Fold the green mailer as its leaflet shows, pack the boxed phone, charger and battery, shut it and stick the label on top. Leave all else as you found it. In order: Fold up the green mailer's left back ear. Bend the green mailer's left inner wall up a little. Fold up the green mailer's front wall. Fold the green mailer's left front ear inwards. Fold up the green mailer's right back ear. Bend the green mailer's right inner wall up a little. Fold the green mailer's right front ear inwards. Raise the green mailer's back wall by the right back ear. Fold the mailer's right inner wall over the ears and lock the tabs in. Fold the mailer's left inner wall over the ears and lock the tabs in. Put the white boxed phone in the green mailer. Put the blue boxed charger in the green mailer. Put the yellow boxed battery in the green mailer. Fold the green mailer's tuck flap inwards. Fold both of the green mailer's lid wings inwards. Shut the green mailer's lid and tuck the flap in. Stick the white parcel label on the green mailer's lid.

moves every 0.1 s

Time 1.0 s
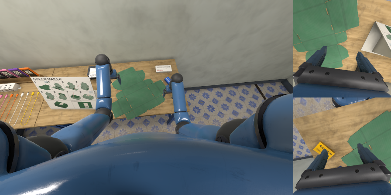C564 R553700356500600500400500492094e556649276 L441673368500600500400500492094e446639292

hold
B502496505
B508487517
B517475533
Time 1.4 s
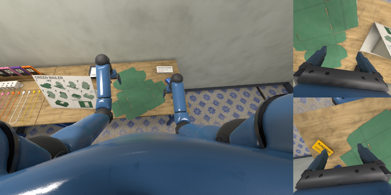C564 R554699357500600500400501492094e557649276 L441672369500600500400500492094e447639294

B524465546
B529458555
B531455558
B530457557
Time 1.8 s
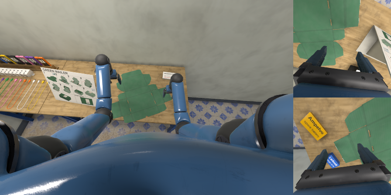C564 R552700356500600500400500492094e553649273 L440673368500600500400500492094e444639291

B526463551
B520472540
B512483525
B504494510
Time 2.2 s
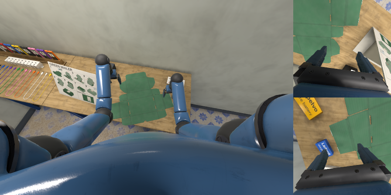C564 R552700355500600499400500492094e555649275 L440673368500600500400500492094e445639291

hold
hold
hold
hold
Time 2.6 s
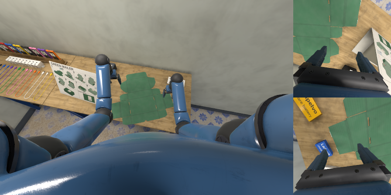C564 R553699356500600500400500492094e556649277 L441672368500600500400500492094e447639293

hold
R487501501502491504476 L507515497500499500495 B500500500
R471501500505480507500 L512531491500498499500
R463501499508473510500 L515544486500496499500
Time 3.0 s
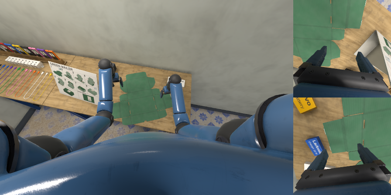C564 R544700356493600504404494472092e555649274 L444682365501600500401501489094e447641288

R461500499510468512500 L517550484501495499500
R464502500510466513500 L518555486501494499500
R467504501509466513500 L516555489500494498500
R468505502509466513500 L511546493500496499500
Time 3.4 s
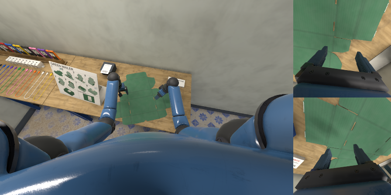C564 R529701356470595509433485427070e555650272 L451706360503600500402503481089e449645281

R468505502509466513500 L506534496501498499500
R467506500509466513500 L502518498
R466507499510466513500 L499505499500499500500
R466510500510466513500
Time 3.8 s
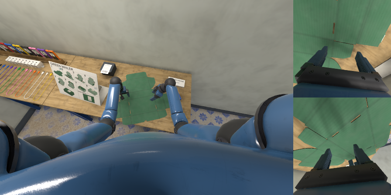C564 R514705356449586500482489402070e554649276 L452713359503600500402503479089e450645280

R467514499509467513500
R473517500508473511500
R480518499506480507500
R490511499503489504500
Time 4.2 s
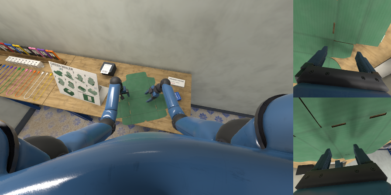C564 R503712356440579487520499402070e551646286 L452713359503600500402503479089e450645279

hold
R501499500501500500500
hold
R499501500 L501501500
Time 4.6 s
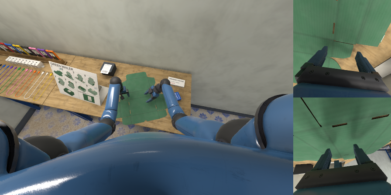C564 R503712356439578487521500402070e551645288 L452712359503600500402503479089e450645280

R495508500 L501510501
R491514500 L502518502
R490514499 L501516501
R491511498 L500510501500500500495
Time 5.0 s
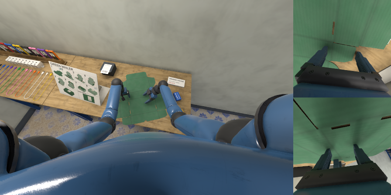C564 R499717356439578487521500402070e550645289 L453719360503600500402503479089e450644281

R495506499 L501504500
L503502500
R498506498 L502503502500500500496
L502505502500500501495
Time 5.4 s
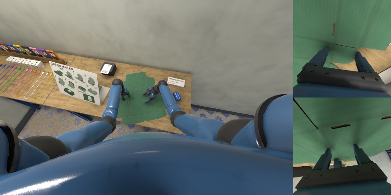C564 R499717357440579487521500402070e550644291 L453719361502600500402502479084e450644283

L502508501
L502510501500500501495
L502511501499500502500
L502511501499500503500
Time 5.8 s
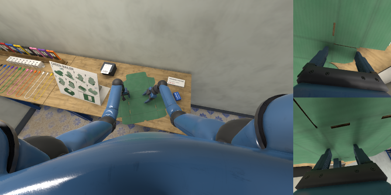C564 R499717357440579487521500402070e549644292 L453720361502600501402502479084e450644284

L502510501498500505500
L502509501498500508500
L502507501497500512500
L503505501496500516500
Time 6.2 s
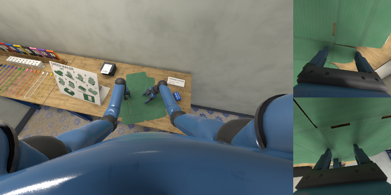C564 R499717357440579487521500402070e549644292 L453718361490600498403490480083e452643285

L504504501496500518500
L504504502496500518500
L505504502496500517505
L506503502496500517500
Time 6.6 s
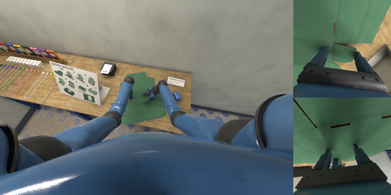C564 R499717357440579487521500402070e549644292 L454715362465594493408465481082e458640291

L506504502496500517505
L506504502496500515500
L505506501498500509505
L503509501499500502505
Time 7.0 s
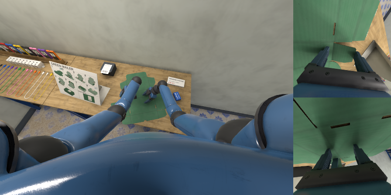C564 R498717357439579487521500402070e549644292 L455713362448585490417447483079e464635297

hold
hold
hold
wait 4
L501507501500500499510
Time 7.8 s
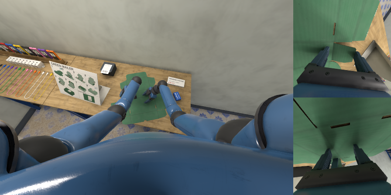C564 R499717357440579487521500402070e549644292 L455713362448585490417447483079e464635297

L501504500500500499509
L499501500500500497500
L497498500501500494493
L490499499503499486500
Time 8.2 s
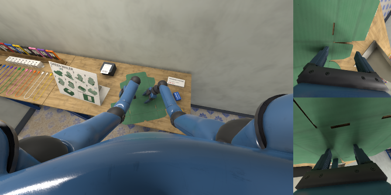C564 R498717356439578487521500402070e549644290 L455712361452587490415451482075e462638293

L483503497505499476481
L484507497507500466500
L490509498508500460500
L498508501508500458500
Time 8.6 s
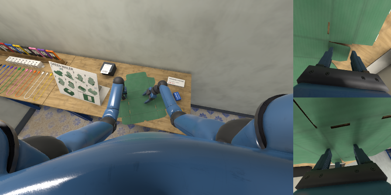C564 R499717356439578487521500402070e550644291 L449714359498600499402498479056e450645281

L505505503508500461494
L510498504506500476500
L514492504
L519487504499500503500
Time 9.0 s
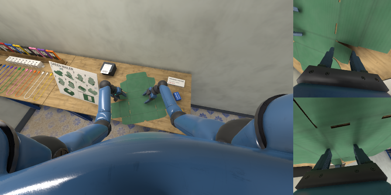C564 R499717356439579487521500402070e550644291 L452713360535594508408535481051e444646278

L522484505498500507500
L525482506498500507500
L528484507498500505500
L528491507
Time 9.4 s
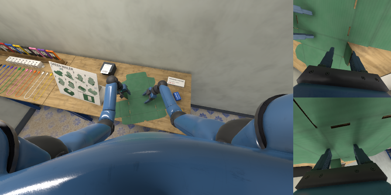C564 R498717356439578487521500402070e549644291 L462706362525597505405526480050e448645280

L526498507
L524505506500500501500
L523510506500500503500
L520515505499500506500
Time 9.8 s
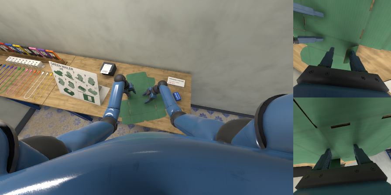C564 R499717356439578487521500402070e549644291 L474707365523597505405523480050e453644283

L517518505498500508500
L512518504498500508500
L507517503498500507500
L504515502499500505500
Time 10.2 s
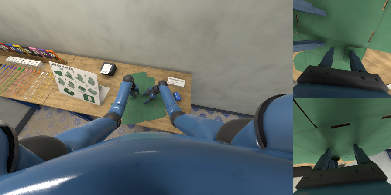C564 R498717356439578487521500402070e549644291 L479715366511599502403511480050e457641288

L502512501499500504500
L500507501
hold
hold
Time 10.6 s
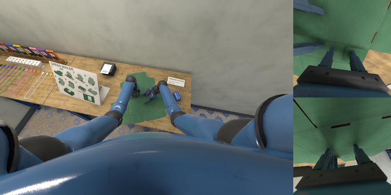C564 R498717357439578487521500402070e549644291 L480717366507600501402507480050e459640290

L498493500500500498500
L494482500501500496500
L486472499501500494500
L479466497501500494500
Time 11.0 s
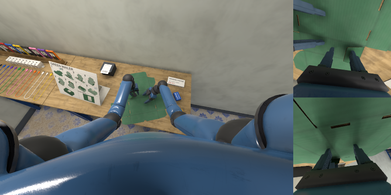C564 R498717356439578487521500402070e549644290 L477709365512599502403512480050e456642286

L477464496501500496500
L475466493500500499537
L466476479499500501500
L456489464499500503500
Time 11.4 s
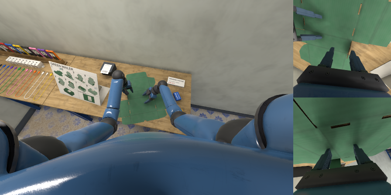C564 R498717356439578487521500402070e549644290 L465695360514599503403515480055e451645279

L452503455498500505500
L454514452498500505500
L457525453498500505500
L463532457498500505500
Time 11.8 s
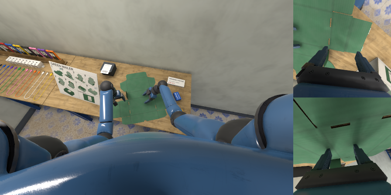C564 R499717356439578487521500402070e550644291 L445700340508600502402508480087e448651260

L475535470499500505500
L487532484
L494520494
L498507499499500501500
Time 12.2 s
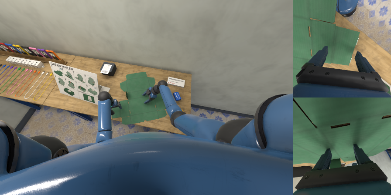C564 R499717356439578487521500402070e549644291 L438713331504600501402504480087e448651252

hold
hold
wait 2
L499501502
hold
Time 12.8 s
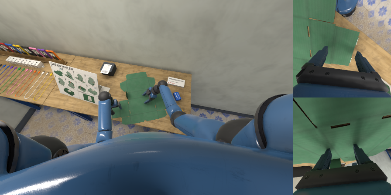C564 R499717356439578487521500402070e549644291 L438713331503600500402503480087e448651252

hold
hold
L499510503
L498519505500501500500
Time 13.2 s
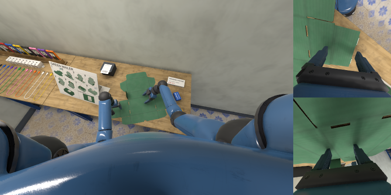C564 R499717356439578487521500402070e549644291 L437716331503600500402503480087e448651253

L498517504
L499511502500501500495
L501506501
L502503501
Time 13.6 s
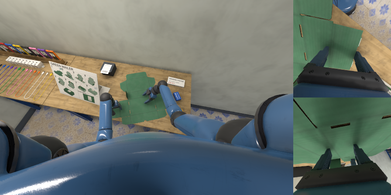C564 R499717356439578487521500402070e549644291 L437719332503600501402503481082e448651254

L502504501
L501507501499500501495
L501509501499500502500
L501511501499500503500
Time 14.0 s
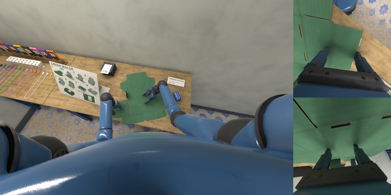C564 R499717357439579487521500402070e549644292 L437720333502600501402502481081e448651255

L501512501
L501512501499500504500
L501511501498500506500
L501510501498500509500
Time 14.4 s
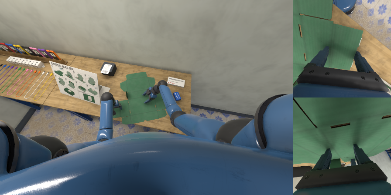C564 R499717357440579487521500402070e549644292 L438719333499600500402499481081e448651255

L502508501497500514500
L502505501496500518500
L503504501496500520500
L504504501496500521505
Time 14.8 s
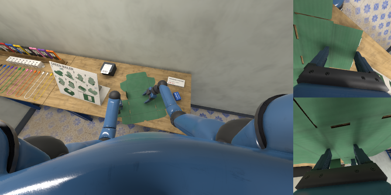C564 R499717357440579487521500402070e549644292 L438717333475597495405474482080e449651257

L505504502496500520500
L506504502496500519500
L506504502496500519500
L507504502496500519505
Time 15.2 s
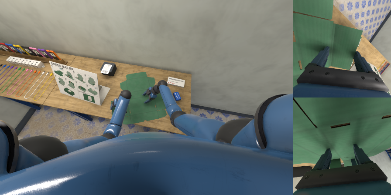C564 R499717357440579487521500402070e549644292 L440713333448585490417447484078e452650262

L508504502496500519500
L507505502496500517505
L505507502498500509505
L503509501499500501505
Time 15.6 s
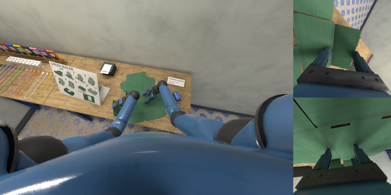C564 R498717357439578487521500402070e549644292 L442711334430570487431429487073e457648269

L501510501500499498505
hold
L501511501500500498505
hold
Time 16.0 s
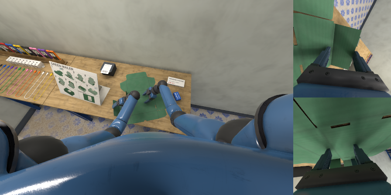C564 R498717357439579487521500402070e549644292 L442711334430570486431428486072e457648270

L501510501500500497510
L500508501500500497504
L500505500500500497511
L499500500500500496500
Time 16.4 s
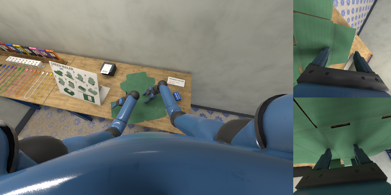C564 R499717357439579487521500402070e550644291 L442711333431571487430430486074e457649269

L501494499500501494513
L514480495498507493500
L528469490496515492500
L535474487493525489500
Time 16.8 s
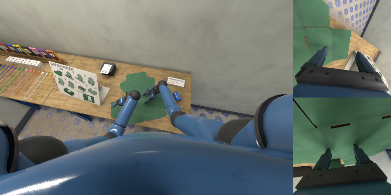C564 R498717356439578487521500402070e549644291 L449701330438578495422438501089e455650261

L536486486490532486500
L535495487489534485500
L534499489489535485500
L533502489489535484500
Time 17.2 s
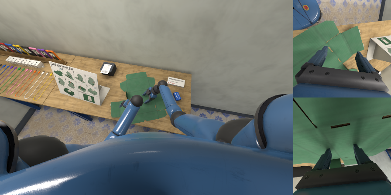C564 R499717356439578487521500402070e549644291 L465699324458590509424460552089e451651250

L533504489489535484500
L533506489490535485500
L534509489490535485500
L536516488489535484500
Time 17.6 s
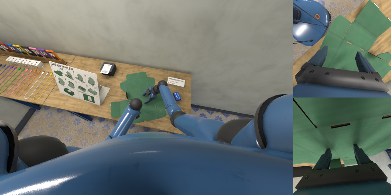C564 R499717356439578487521500402070e549644291 L480702318486599509457485589089e448652245

L536522488490532485500
L528526491494520490500
L517527495497508496500
L507518498
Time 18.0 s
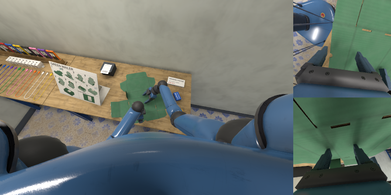C564 R499717356439578487521500402070e549644291 L491712314499600503481497598089e448652245

L502506500
hold
hold
R497510500 L499510501
R497513500500501500500 L499519502
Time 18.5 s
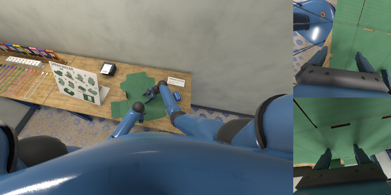C564 R498717357439578487521500402070e549644291 L491714314499600503480497598089e448652246

R497513500 L499518502
R497513500500502499500 L499511503500500500495
L499506505
L499503505
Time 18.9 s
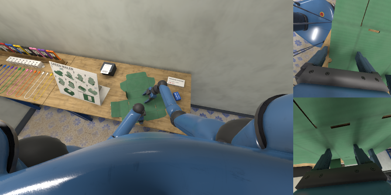C564 R498717357439578487520500402070e549644292 L491720315499600503480497598089e449652247

L499504505499500500500
L499507504498500500495
L499509503
L499512503497500499500
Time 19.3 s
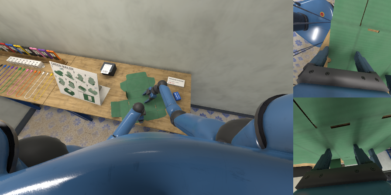C564 R498717358439578487520500402070e549644293 L491720316499600503480497598082e449652248

L499512503496500499495
L499512503496500499500
L499511503494500499500
L499510503491500498500
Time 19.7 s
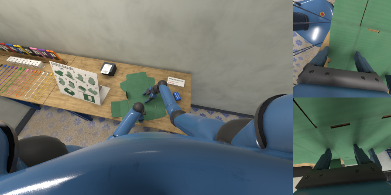C564 R498717358439579487520500402070e549644294 L491720316499600502480498598082e449652249

L499508503486500497500
L499506504482500496500
L498505505480500496500
L498505505479500496500
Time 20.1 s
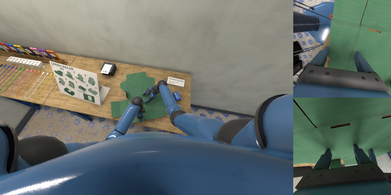C564 R498717358439578487520500402070e549644294 L490717317504598483481518597081e453651257

L498504506480500496500
L498504507480500496505
L498504508480500496500
L498504508482500497500
